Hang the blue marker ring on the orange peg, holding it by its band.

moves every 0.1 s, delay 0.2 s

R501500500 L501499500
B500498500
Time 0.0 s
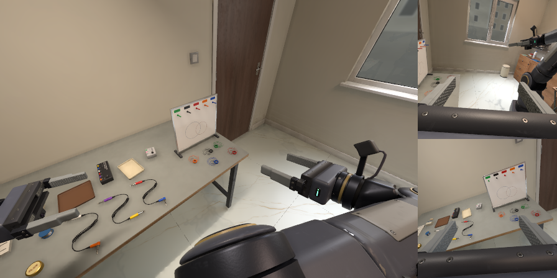C538 R542576322441529575581520555110e504541254 L420583305589507544545491411110e403545218

B501492501
B502484501
L503500501 B503476502
B504468503
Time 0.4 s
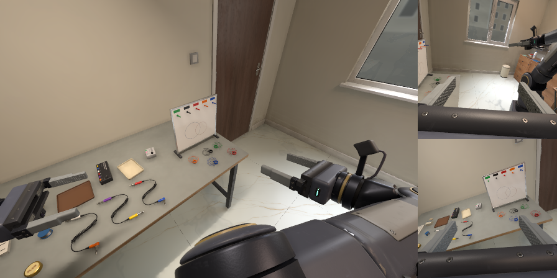C538 R542576323441529575581520555110e504541254 L420583305589507544545491411110e403545218

R502500500 B505461503
B506454504
B507450504
B507443505
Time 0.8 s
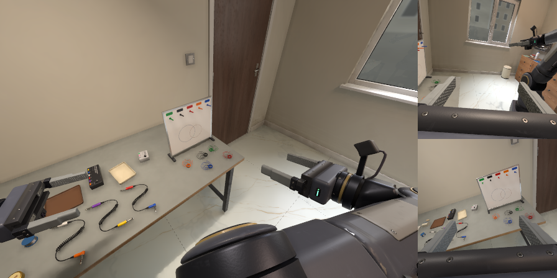C538 R542576323441529575581520555110e503541253 L420583305589507544545491411110e401545217

B508438505
B508436505
B509433505
B509431506
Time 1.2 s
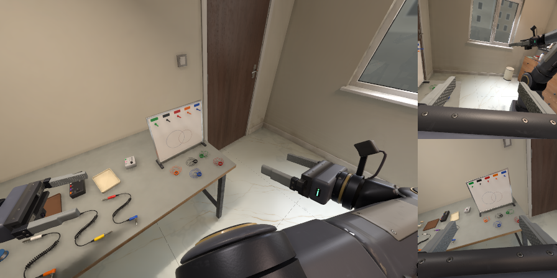C538 R542576323441529575581521555110e502541252 L420583305589507544545491411110e400545216

B509429506
B509430506
B509431506
B509432506
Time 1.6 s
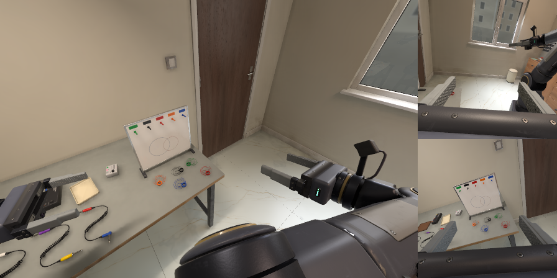C538 R542576322441529575581521555110e501541252 L420583305589507544545491411110e400545216

B508436505
B508439505
B507444505
B506450504
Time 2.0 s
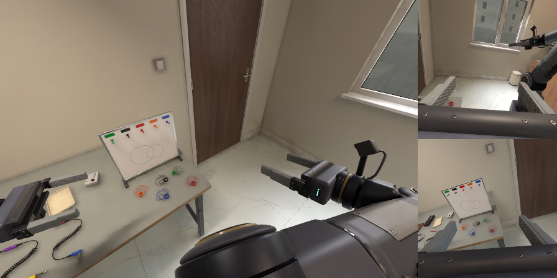C538 R542576322441529575581521555110e502541252 L420583305589507544545491411110e400545216

B506455504
B505462503
B504470502
B503478502
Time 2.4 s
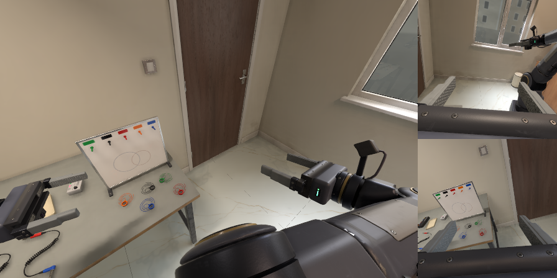C538 R542576322441529575581521555110e502541253 L420583305589507544545491411110e401545217

B502484502
hold
hold
hold
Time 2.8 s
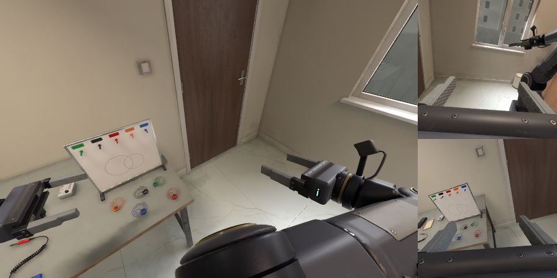C538 R542576322441529575581521555110e504541254 L420583305589507544545491411110e402545218

hold
hold
hold
hold
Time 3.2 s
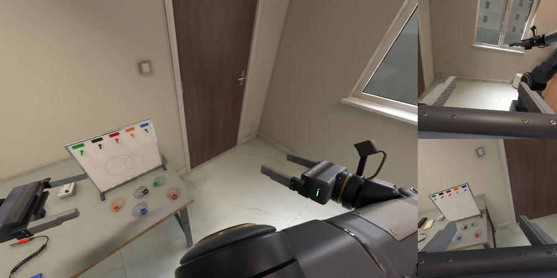C538 R542576322441529575581520555110e504541254 L420583305589507544545491411110e403545218

R498509507499498498500e507499495
R495519515499496496496e513498496
R492529523498493495500e517495503
R488536528498492493491e520493510
